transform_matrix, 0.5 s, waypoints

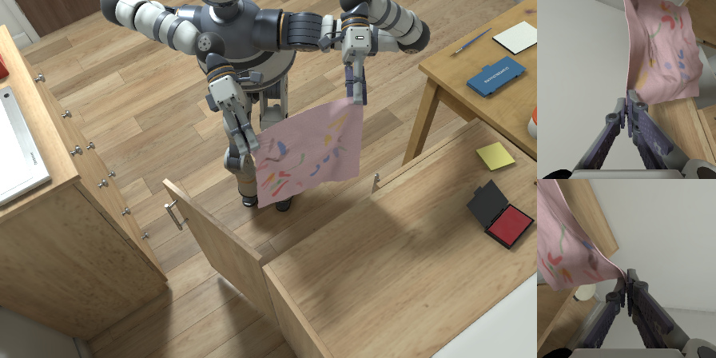R 500 173 1131, 74 49 -46, 53 -1 85, 1. L 338 387 1130, 88 14 -46, -43 -17 -88, 1. Camera 1015 395 1866, -50 -19 -84, -20 97 -10
right matrix: -0.408 0.529 0.744 0.500 0.872 -0.014 0.489 0.173 0.269 0.849 -0.455 1.131; gripper: 0.001
left matrix: 0.207 -0.434 0.877 0.338 -0.974 -0.174 0.144 0.387 0.090 -0.884 -0.459 1.130; gripper: 0.001

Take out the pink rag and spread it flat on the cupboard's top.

right matrix: -0.407 0.530 0.744 0.500 0.873 -0.016 0.488 0.173 0.270 0.848 -0.456 1.131
left matrix: 0.208 -0.434 0.876 0.337 -0.975 -0.163 0.150 0.389 0.078 -0.886 -0.457 1.132; gripper: 0.000
